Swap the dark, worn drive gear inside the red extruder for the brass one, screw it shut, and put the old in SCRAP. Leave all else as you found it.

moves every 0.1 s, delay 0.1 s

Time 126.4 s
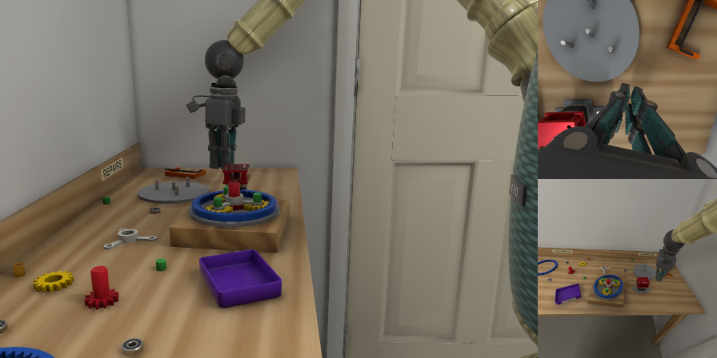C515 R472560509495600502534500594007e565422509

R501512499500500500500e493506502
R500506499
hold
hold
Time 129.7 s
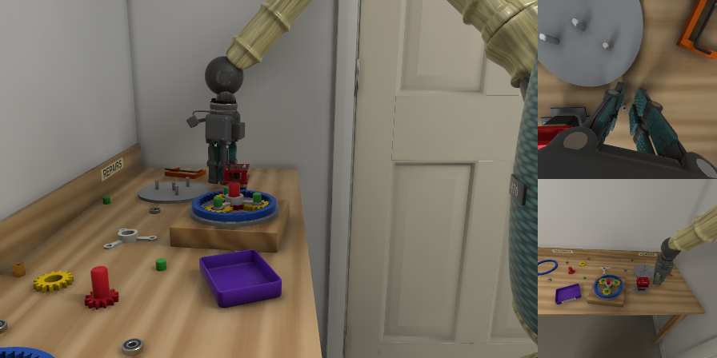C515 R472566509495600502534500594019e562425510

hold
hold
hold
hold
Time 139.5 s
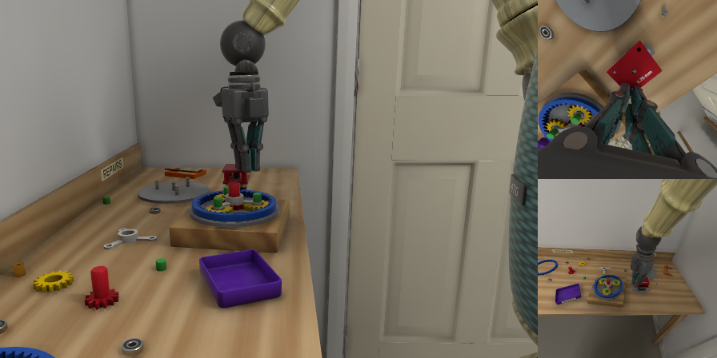C515 R490550474503600497573500568007e570405485

R504500506500440499500e511520550
R502500507500440499500
R501500507499441500500
R499500507499441500500e508525543
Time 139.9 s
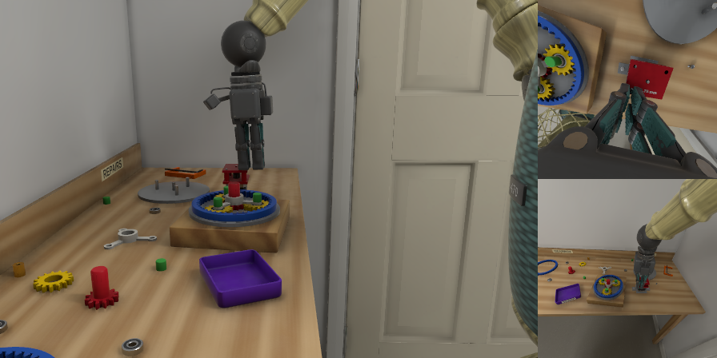C515 R491550477505600500503500600007e573411501

R498500507500440500500e507526540
R496500506500440500500e506527537
R495500505500444500500e504526532
R497500502500465500500e502517519
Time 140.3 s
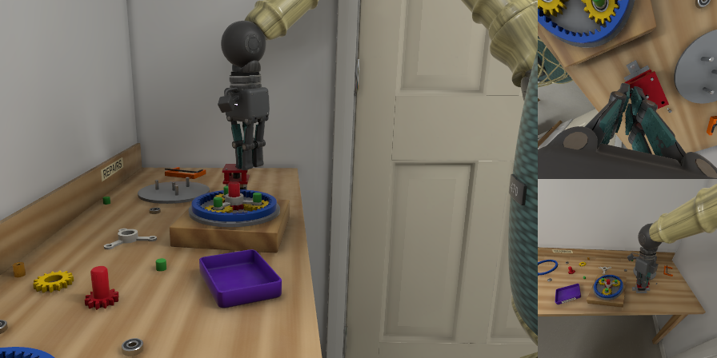C515 R489550480503600504419500558007e577425521

R499500500500487500500
hold
hold
R502500499500509500510
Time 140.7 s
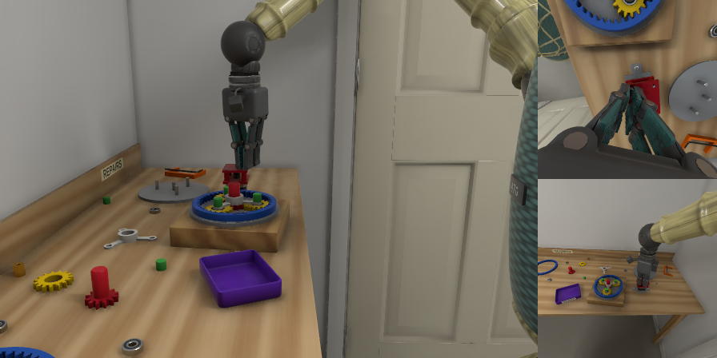C515 R489550480502600505412500548007e578426523

R503500498500520500507
R504501496500537500500e496484480
R504500493500552500500e494478471
R503500492500559500500e493475465
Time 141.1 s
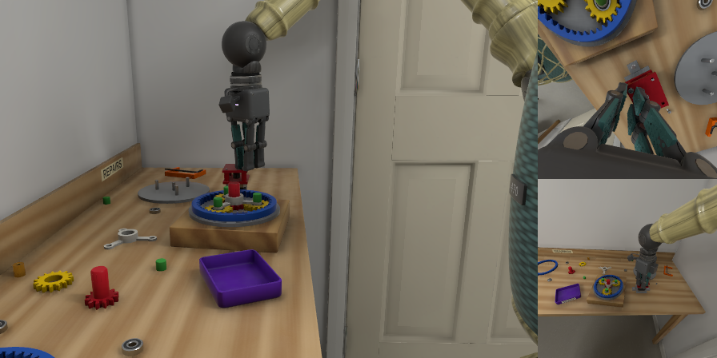C515 R490550479504600503438500579014e577422518

R502500492500560500500e492475461
R501500492500560500500e492476459
R499500492500560500500
R497500493500560500500
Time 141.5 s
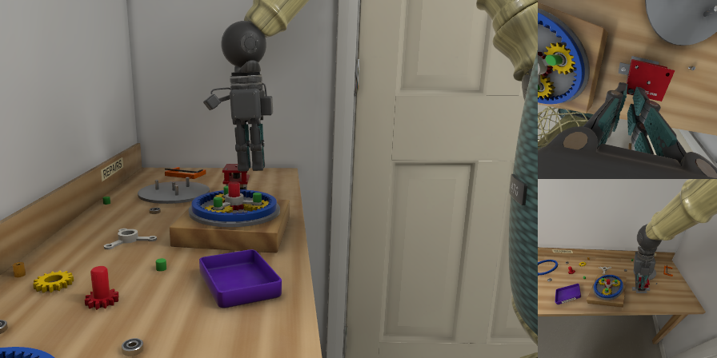C515 R491550476505600499523500597014e573412502

R495500493500560500500e489483455
R494500495500559500500
R493500497499559500500
R492500498500560500500
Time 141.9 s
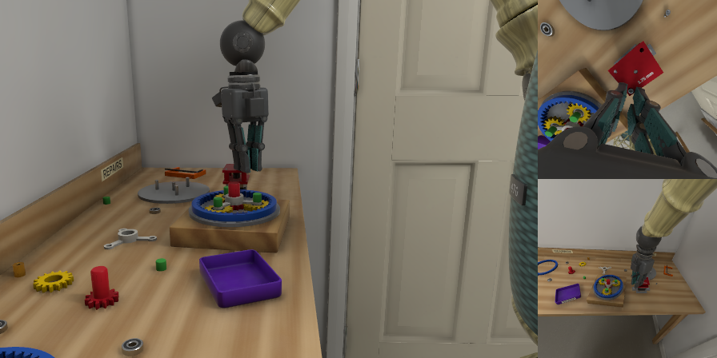C515 R488550474503600495590500543014e569404482

R492500499500560500500e487493451
R492500501500560500500e487496453
R494500503500560500500e486498452
R494500505501560500500e485500449
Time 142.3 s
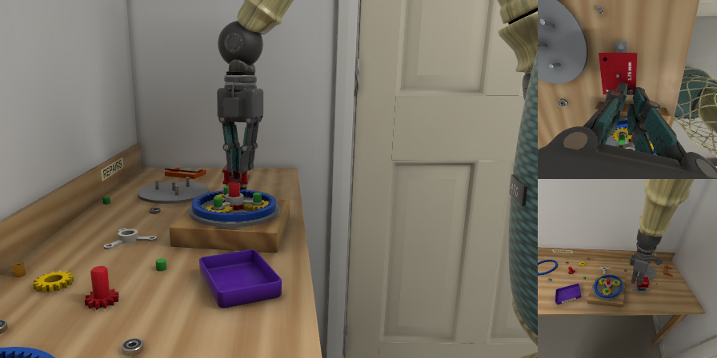C515 R485550474498600495584499446014e561401456

R495500505501559500500
R496500506500559501500
R498500507500556501500
R500500504500535500500
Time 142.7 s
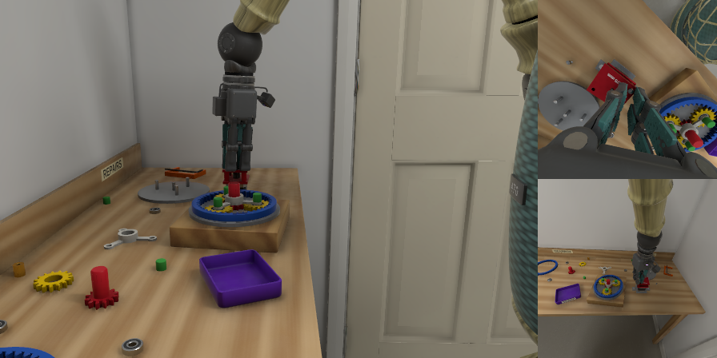C515 R483550476495600499522500403014e556402439

R500500501500512500500
R500500501
hold
hold
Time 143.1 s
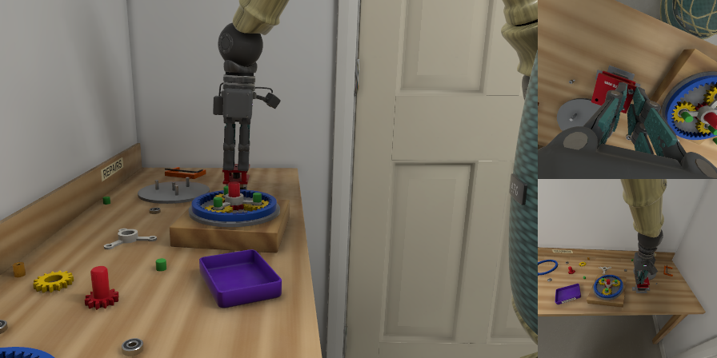C515 R483550477494600500502500400014e553404431

hold
R500500499500492500486
R501500497500481500500
R502500495500463500500e512492534
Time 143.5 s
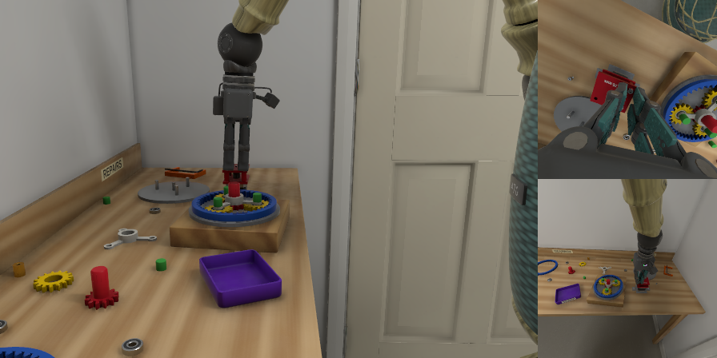C515 R483550477495600499510500401009e554404432

R503500493500448500500e515491548
R505500494500441500500e517493554
R506500494500440500500e517496555
R507500496499440499500e516500555
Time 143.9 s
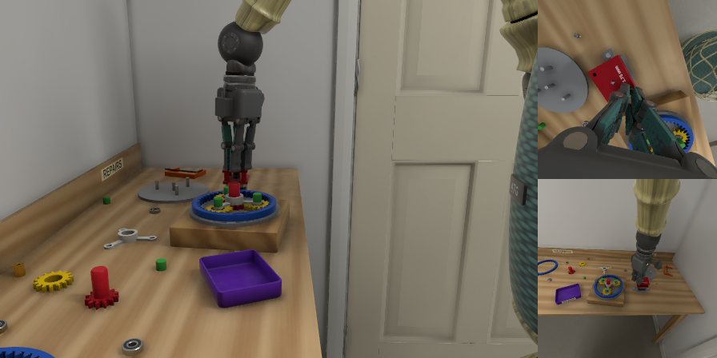C515 R484550474496600497576501436007e559401448

R507500497499441499500e515503555
R508500499499440499500
R508500501499440500500
R507500503499440499500
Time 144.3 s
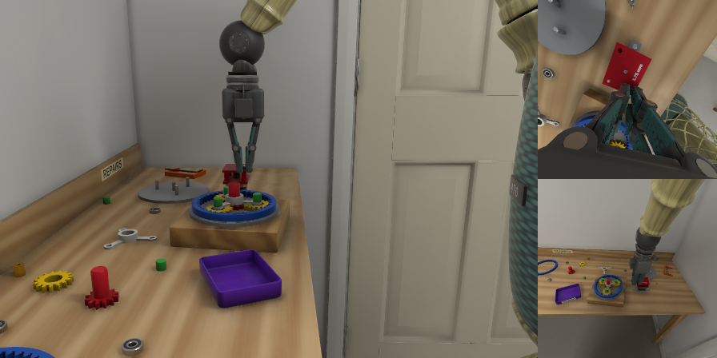C515 R488550473501600496598500519007e566401470

R507500504499441499500e512514554
R505500505499441499500e512517554
R504500506499440499500e511520551
R502500507500440499500e510522548
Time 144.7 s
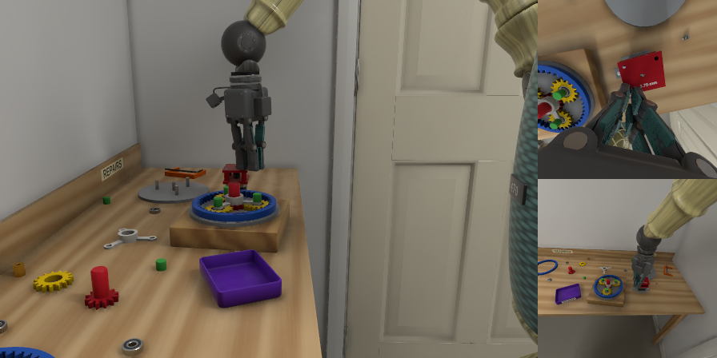C515 R490550475505600498546500589007e571407491

R501500507500440500500e510524545
R499500507499440500500e509525543
R498500507499440500500e508527540
R496500506500441500500e506527537
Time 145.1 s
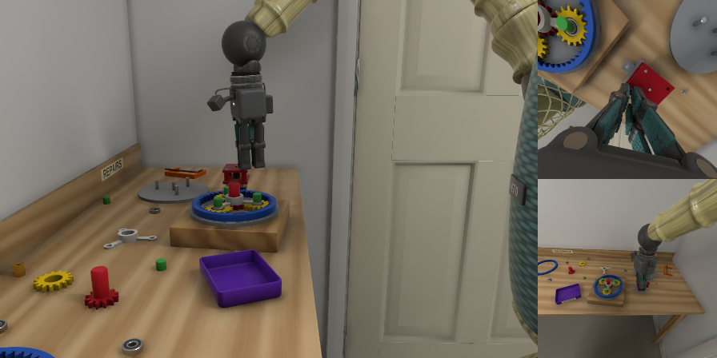C515 R490550479505600503449500586007e576420515

R495500504500445500500e504526531
R497500502500465500500e502516518
R499500500500487500500
hold
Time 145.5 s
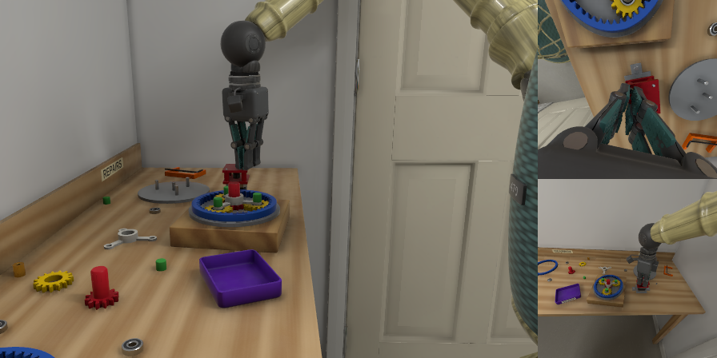C515 R489550480502600505412500548007e578427524

hold
R502500499500509500510
R503500498500520500507
R504500496500537500500e496485481
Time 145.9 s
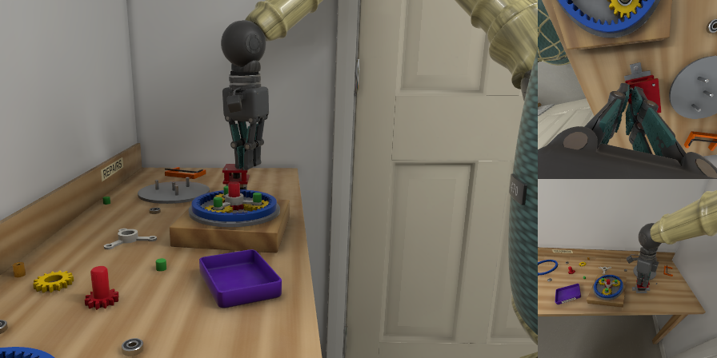C515 R489550480503600504417500556015e578426523

R504500494500552500500e495479472
R503500492500559500500e493475465
R502499491500560500500e492475461
R500499492500560500500e492476459
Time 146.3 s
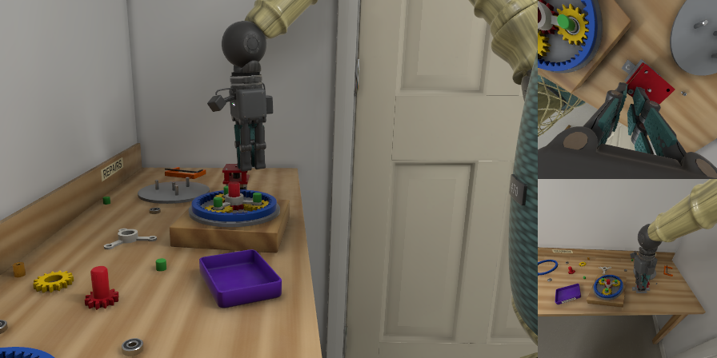C515 R491550478505600501478500598014e576417512

R499499492500560500500e491477457
R497499492500560500500e490479455
R496500493500560500500e489482454
R494500495500560500500e489485453
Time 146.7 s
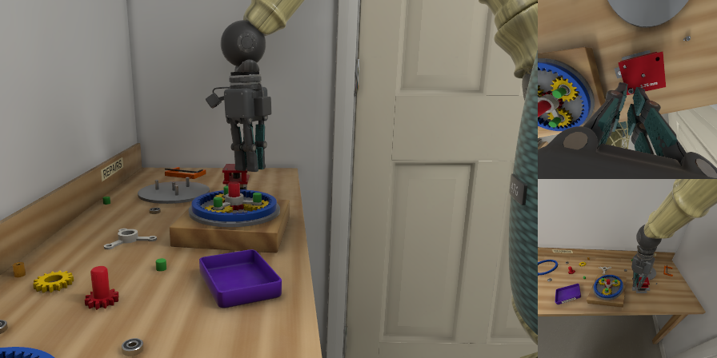C515 R490550474504600497563500578014e571408493

R493499496500560500500e488487452
R493499498500559500500e488489452
R492500499500559501500e487492451
R492500501500560501500e486495450
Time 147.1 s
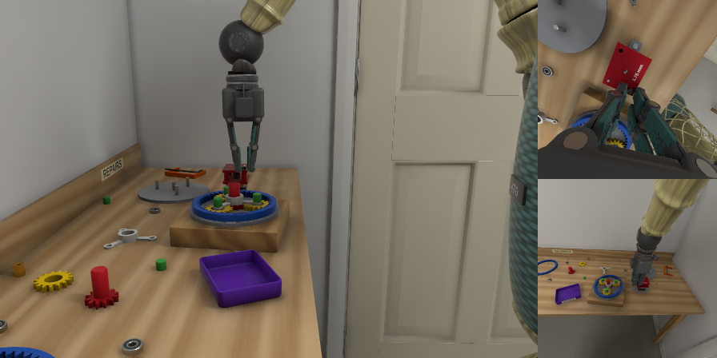C515 R487550473500600495600500499014e566402472

R493500503500560500500e486498449
R494500504500560500500e485501449
R495500505500560500500e484504448
R497500506500559500500e484507447
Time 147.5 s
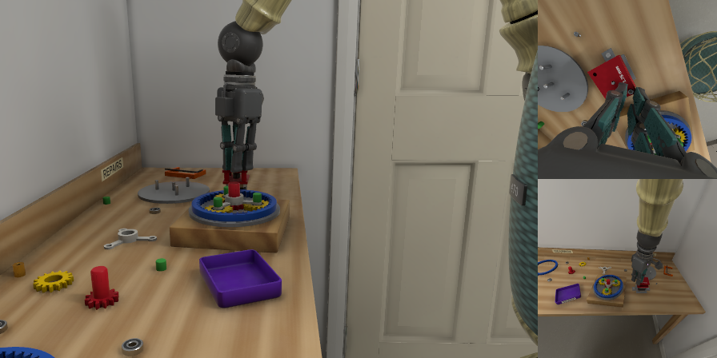C515 R483550475496600497552500415014e558401445

R498500507500555500500e484510450
R499499504501535500500e490507468
Re497502488
hold
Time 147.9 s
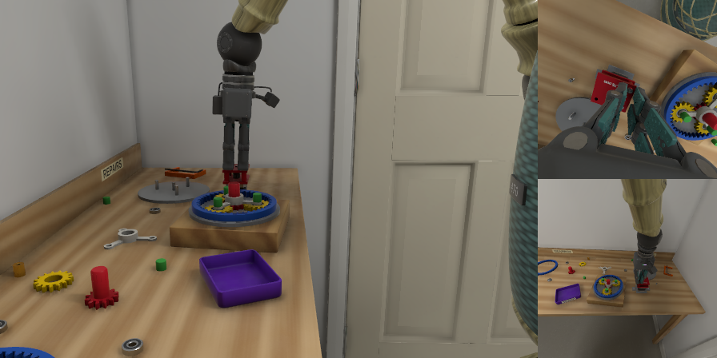C515 R483550477495600500501500400014e554404431

R500501501500500500500
hold
R500500499500498500486
R501499498500491500500
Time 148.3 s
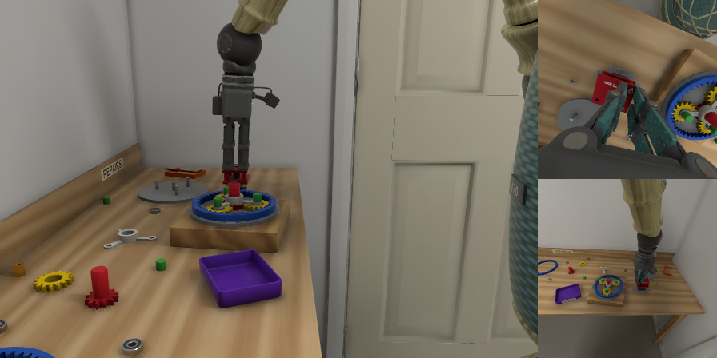C515 R483550477495600500501500400014e554404431

R501499497500481500500
R501500495500464500500
R502500494500448500500
R504500494499441500500
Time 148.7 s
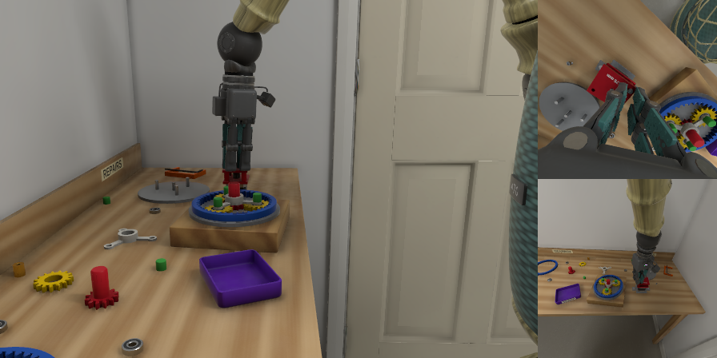C515 R483550475495600499541501409012e556402438

R506499494499441500500e517496556
R507499496500440500500e517499556
R508499497500440500500e516503554
R508499499499440499500
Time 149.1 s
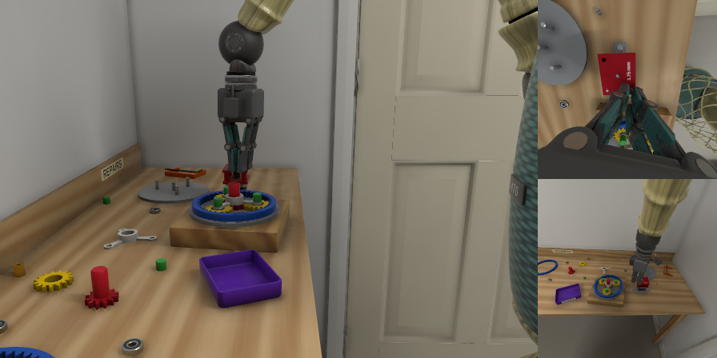C515 R486550473498600496597500475007e563400460

R508499501499440499500
R507499502499441499500e513512553
R506499504499440500500e513515553
R505499505499440500500e512517552
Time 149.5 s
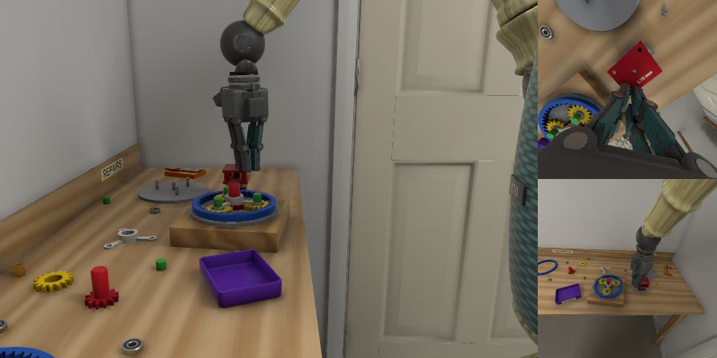C515 R489550474503600497580499559007e569404481

R504499506500440500500e512520550
R502499507500440500500
R501499507499440500500
R499499507499441500500e508525542
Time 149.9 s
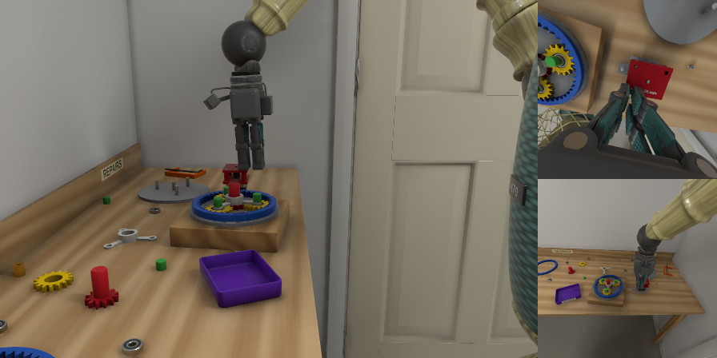C515 R491550477505600500503500600007e574412502

R497499507500441500500e507527539
R496499506500440500500e506528536
R495499504500444500500e505526531
R497499502500465500500
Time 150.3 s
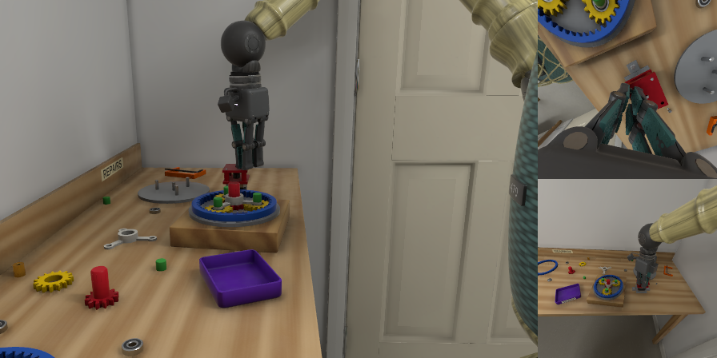C515 R489550480504600504425500566007e577423519

R499499500500487500500
hold
hold
hold
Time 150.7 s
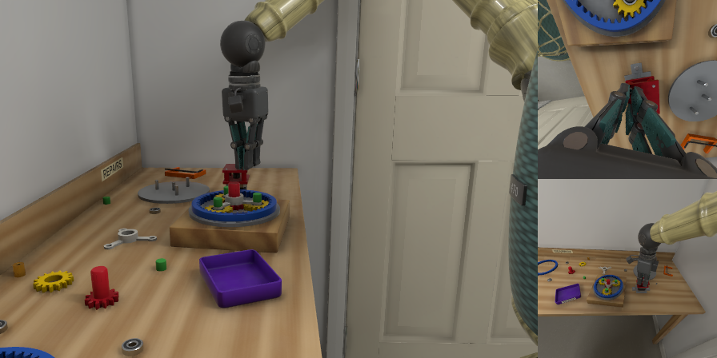C515 R489550480503600505412500548007e578427524

hold
hold
R501499499
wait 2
R502499498500508500510
R503499497500520500507
R504499495500537500500e498485483
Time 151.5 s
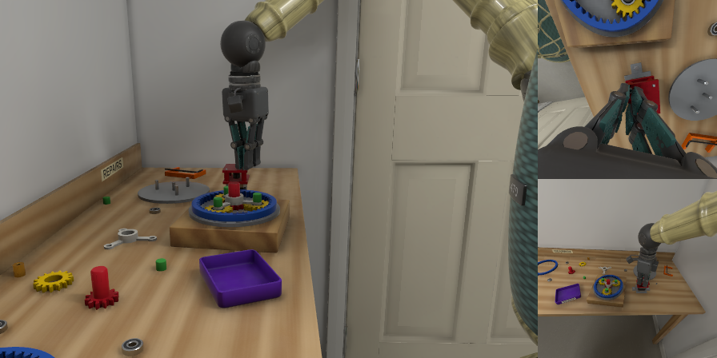C515 R489550480503600505415500552010e578426523

R504500494500551500500
R504500493500558500500
R502499492500560500500e493474462
R500499491500560500500e492477462
